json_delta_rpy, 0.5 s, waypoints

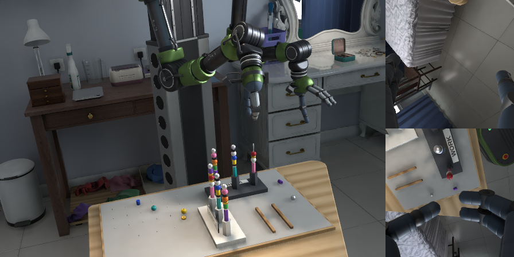R 525 -183 247, 0 0 -100, -81 59 0, 23, tips 0 -20 129, 12 20 131, -12 19 130. L 438 224 136, 65 0 -76, -75 6 -65, 126, tips 0 75 145, 12 -74 147, -12 -74 147. Base. Camera 1346 -957 670, -77 52 -37, 59 81 -9

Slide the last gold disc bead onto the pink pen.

{"right": {"position": {"x": -3.9, "y": -88.7, "z": -26.8}, "rotation": {"roll": 8.5, "pitch": 0.2, "yaw": -29.9}, "thumb": {"thumb_x": 0.0, "thumb_y": -0.7, "thumb_z": 0.1}, "index": {"index_x": 0.0, "index_y": 0.1, "index_z": 0.1}, "middle": {"middle_x": 0.0, "middle_y": 0.1, "middle_z": 0.0}}, "left": {"position": {"x": 0.0, "y": -0.1, "z": 0.4}, "rotation": {"roll": 0.1, "pitch": 0.0, "yaw": 0.0}}, "base": {"forward": 0.0, "left": -0.1, "turn_left": 0.0}}
